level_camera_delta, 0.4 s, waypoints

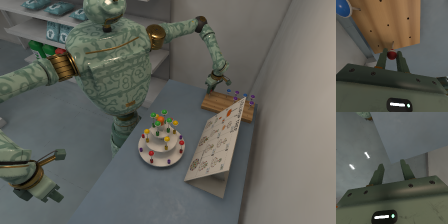R -348 588 191, 1 100 1, 86 -1 -51, 45. L 283 800 906, -9 99 10, -80 -1 -60, 26. Base. Camera 892, 1 74 67, 100 -1 0

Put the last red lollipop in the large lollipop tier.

R500500500 L499468498501501500497 B500500500
